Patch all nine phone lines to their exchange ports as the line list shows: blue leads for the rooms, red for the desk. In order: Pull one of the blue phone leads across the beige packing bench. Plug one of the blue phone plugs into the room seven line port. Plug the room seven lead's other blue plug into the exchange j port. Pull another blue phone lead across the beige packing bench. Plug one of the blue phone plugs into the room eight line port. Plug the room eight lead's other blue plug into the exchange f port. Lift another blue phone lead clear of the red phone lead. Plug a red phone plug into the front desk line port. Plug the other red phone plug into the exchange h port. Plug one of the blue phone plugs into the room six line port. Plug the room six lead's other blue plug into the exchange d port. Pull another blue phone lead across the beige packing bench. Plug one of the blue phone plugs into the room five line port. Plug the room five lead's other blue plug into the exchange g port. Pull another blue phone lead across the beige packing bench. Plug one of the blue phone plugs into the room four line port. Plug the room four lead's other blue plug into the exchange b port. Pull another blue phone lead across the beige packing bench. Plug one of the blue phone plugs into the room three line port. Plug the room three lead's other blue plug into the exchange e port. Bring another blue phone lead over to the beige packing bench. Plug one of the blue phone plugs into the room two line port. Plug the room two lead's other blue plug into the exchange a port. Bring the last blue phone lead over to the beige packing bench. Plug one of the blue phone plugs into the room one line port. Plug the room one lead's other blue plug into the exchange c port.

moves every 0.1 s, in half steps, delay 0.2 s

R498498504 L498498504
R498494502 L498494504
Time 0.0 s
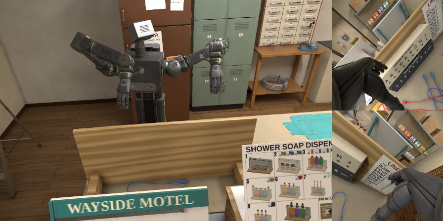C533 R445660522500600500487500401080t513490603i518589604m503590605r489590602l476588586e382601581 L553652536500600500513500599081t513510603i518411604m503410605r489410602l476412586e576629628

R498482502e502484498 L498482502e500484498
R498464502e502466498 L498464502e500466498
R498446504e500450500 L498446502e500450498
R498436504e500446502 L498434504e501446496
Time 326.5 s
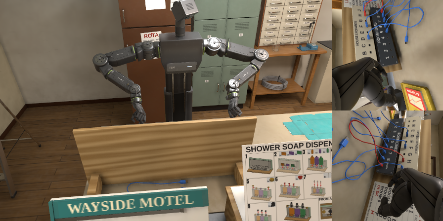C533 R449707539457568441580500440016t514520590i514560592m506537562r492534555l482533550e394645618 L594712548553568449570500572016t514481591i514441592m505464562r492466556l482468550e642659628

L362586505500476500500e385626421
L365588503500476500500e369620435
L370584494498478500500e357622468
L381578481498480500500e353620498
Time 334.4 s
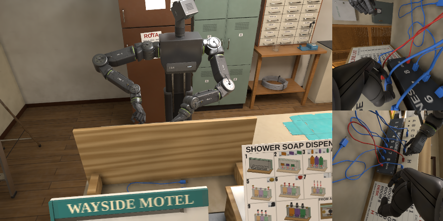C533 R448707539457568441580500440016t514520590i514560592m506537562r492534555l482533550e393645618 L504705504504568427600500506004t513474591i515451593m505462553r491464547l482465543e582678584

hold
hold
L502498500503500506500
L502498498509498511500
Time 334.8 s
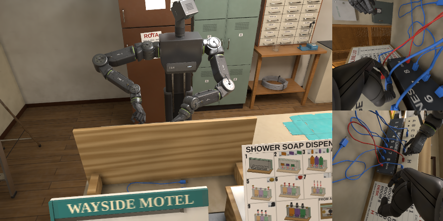C533 R448707539457568441580500440016t514520590i514560592m506537562r492534555l482533550e393645618 L504705504504568427600500506005t514474591i517451593m505461552r492463546l482465542e582678584

L502496496510496515500
L501496496510496513500
L501496496507498511500
L501498496
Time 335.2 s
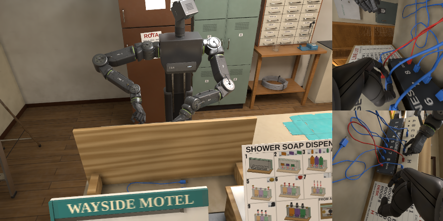C533 R448707539457568441580500440016t514520590i514560592m506537562r492534555l482533550e393645618 L504705503500572431599507508005t515474591i517451593m505461552r492463546l482465542e582677584

L502498496
L502498496
L503498494
L503498494
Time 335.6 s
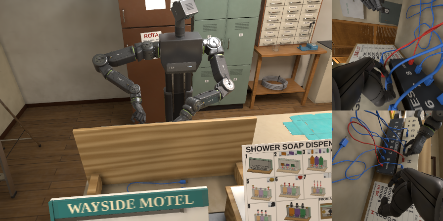C533 R448707539457568441580500440016t514520590i514560592m506537562r492534555l482533550e393645618 L504705502499573432599510508005t515474591i517451593m505461552r492463546l482465542e581677584

L503498494
L503498492
L503498490t503486493i501514491m500501501r500500501l500500501
L503500490t503484492i502516489
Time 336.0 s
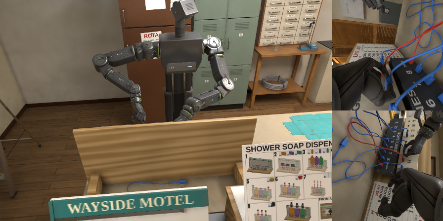C533 R448707539457568441580500440016t514520590i514560592m506537562r492534555l482533550e393645618 L504705501498573432599510508005t515474591i517451593m505461552r492463546l482465542e581676583

L503500490t502482490i502518487
L505498495500498500500t503479488i504519486
Lt503477487i505521484
Lt503477486i505522483
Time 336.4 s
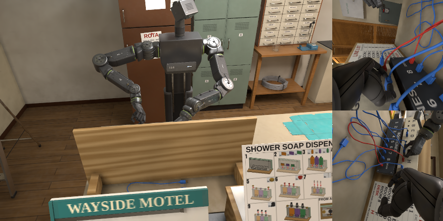C533 R448707540457568441580500440016t514520590i514560592m506537562r492534555l482533550e394645618 L504705500499573432599509508005t516474590i516451593m505462553r492463547l481465543e580676583

L504500497500500500500
L504500501
hold
hold
hold
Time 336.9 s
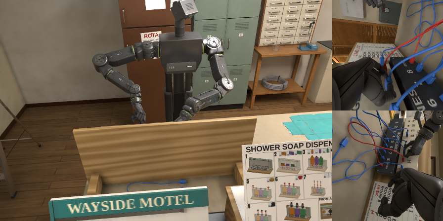C533 R448707539457568441580500440016t514520590i514560592m506537562r492534555l482533550e394645618 L504705500499573432599509508005t515474591i515451593m505462553r492463547l481465543e580676583

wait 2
Lt502484492i503516490
L504500501t500496498i500504498
Lt500501500i500499500
Lt500502500i500498500
Lt500503500i500498500
L504498502t500503500i500498500
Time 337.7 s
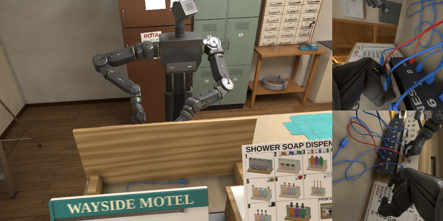C533 R448707539457568441580500440016t514520590i514560592m506537562r492534555l482533550e394645618 L504705500499573432599509508006t515475591i515450593m505462553r492463547l481465543e580676583

Lt500504500i500497500
Lt500504501
L503498506t500505501
L504500513
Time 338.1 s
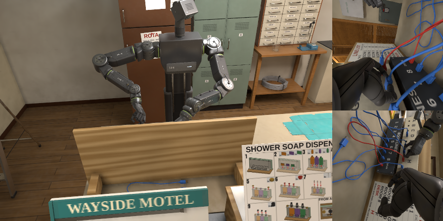C533 R448707539457568441580500440016t514520590i514560592m506537562r492534555l482533550e393645618 L504705500499573432599509509010t516477590i515447593m505462553r492463547l481465543e580676583

L505500521
L504502529
L502502532t499502500
L501502524t499499499i499498499m500501502r500500501l500500501
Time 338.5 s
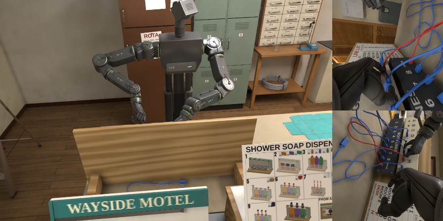C533 R449707539457568441580500440016t514520590i514560592m506537562r492534555l482533550e393645618 L504705502499573432599509509014t516480591i515446593m505462553r492463547l481465543e582677584

Lt499495499i499499499m500500505r500502505l501502504
Lm500500506r500501503l500501503
Lt500497500i501505499m500500508r500502507l501502506
Lt500496500
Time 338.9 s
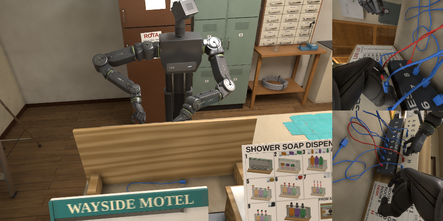C533 R448707539457568441580500440016t514520590i514560592m506537562r492534555l482533550e393645618 L504706505499573432599509509011t515477590i514445592m505463557r492465550l482466546e583679585

Li501505500
Lt500497500i500504500
Lt500497500
Li500502500
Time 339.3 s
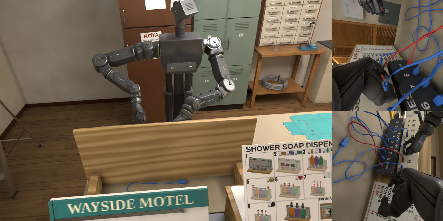C533 R449707539457568441580500440016t514520590i514560592m506537562r492534555l482533550e393645618 L504706505499573432599509509004t515474590i515450592m505463562r492466555l482467550e583679585

Lt500497500
Lt500497500
Lt500498499i500503499
Lt500501500i500501500
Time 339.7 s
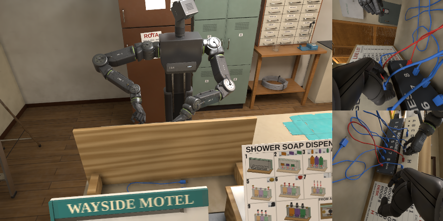C533 R448707539457568441580500440016t514520590i514560592m506537562r492534555l482533550e393645618 L504706505499573432599509508000t515471590i515452592m506463563r492466555l482467550e583679585

L502498500t500499499i500502499
L503498494t501495498i501505498m500500498r500500498l500500499
L503498488t500498500i500499500m499500500r500501500l500501500
L504498482t500499500i500502500l500500499
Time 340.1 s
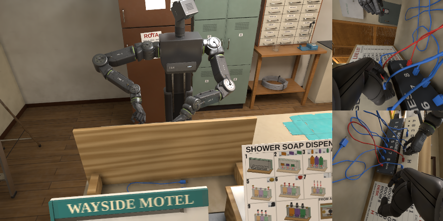C533 R448707539457568441580500440016t514520590i514560592m506537562r492534555l482533550e393645618 L504706505499573432599509508000t515470590i516454591m506463562r492466555l482467550e583679585

L505498478t500496498i501504498m500500498r500500498l500500498
L503500478i501506497l501500498
L505500478t500495498l501499498
L506500481t499493498i500506498m500500497r500500498l501499498
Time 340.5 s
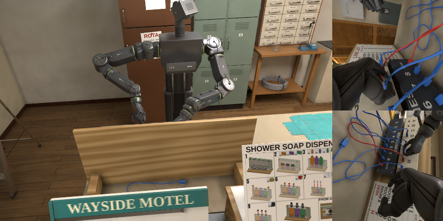C533 R448707540457568441580500440016t514520590i514560592m506537562r492534555l482533550e394645618 L504706503499573432599509508000t516470590i516454591m505463560r492466553l482467548e581677584

Lt499491496i501508496r500500498
Lm500500497r500500498l500500498
Lm500500497r500500498l500500498
Lt500490496r500500498
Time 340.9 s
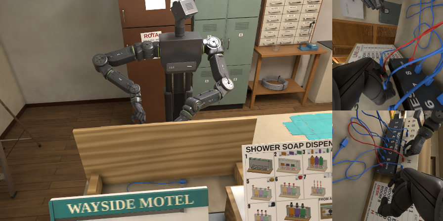C533 R448707540457568441580500440016t514520590i514560592m506537562r492534555l482533550e394645618 L504705501499573432599509508000t516470590i516454590m505463557r492466551l482466546e581677583

Li502509496m500500498r500500498l500500498
Re499510508 Lm500500498r500499498l500499498
hold
Re498524518 Lm500499498
hold
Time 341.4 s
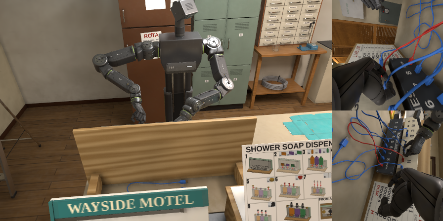C533 R448707540457568441580500440016t514520590i514560592m506537562r492534555l482533550e394646618 L504705501499573432599509508000t516470590i516454590m505463554r492466548l482466543e581677583

Re500526518 Lr499499499l500499500
Re500526518
Re502530518
Re501530520
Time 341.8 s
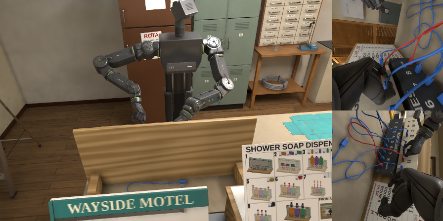C533 R448707540457569441580500440016t514520590i514560592m506537562r492534555l482533550e394650621 L504705501499573432599510508000t516470590i516454590m505462553r491465547l482465543e581677583

Re503532521
Re505534521
R502504498502498500500e504530519 L507502493t499492496i501507497m500500501
R502510498504492501500e502518514 L506502499t499497499i500501500m500501504r500501502l501501503
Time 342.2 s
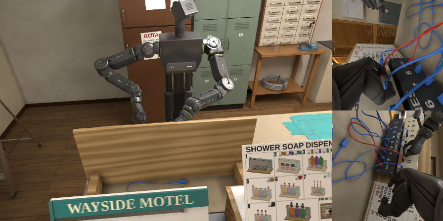C533 R448707540457569441580500440016t514520590i514560592m506537562r492534555l482533550e394656624 L504705501499573432599510508000t516470590i516454590m505462553r491465547l482465543e581677583

R501522496508480499500e499500508 L505498505t499504500i499494501m500501508r500501504l501502505
R501536494514466500500 L505492511t499506501i499491501r500501507
R499550494520454499500 L507478525t498507501i498491501m500500503l500501502
R497556496522446499500 L510462546500498500500t499504501i499493501m500500502l500500501
